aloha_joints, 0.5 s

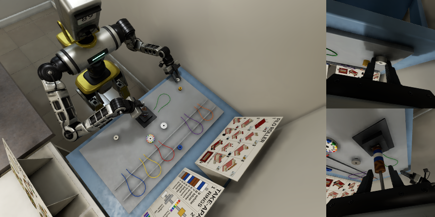R joints 47 22 -48 115 62 -85 -7, 408 25 131, 16 59 -79, -97 26 0, 42. L joints -26 22 30 131 39 -67 -6, 365 386 31, 71 0 -70, 0 100 0, 27. Torso joints 462. Base. Camera 734 -233 984, -26 35 -90, 72 69 6
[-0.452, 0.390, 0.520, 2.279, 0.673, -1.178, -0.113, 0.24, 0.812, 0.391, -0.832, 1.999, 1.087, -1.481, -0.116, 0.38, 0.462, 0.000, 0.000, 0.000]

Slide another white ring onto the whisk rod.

[-0.203, 0.597, 0.401, 2.373, 0.817, -1.428, 0.010, 0.00, 0.727, 0.599, -0.699, 2.169, 1.083, -1.488, 0.028, 0.38, 0.462, 0.000, 0.000, 0.000]
